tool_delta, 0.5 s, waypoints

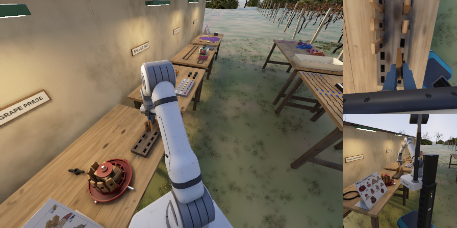R -143 640 651, 1 100 1, 97 0 -23, 11. Base. Camera 844, 0 67 75, 100 0 0

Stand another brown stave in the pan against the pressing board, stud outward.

R410440466500500420489 B500500500
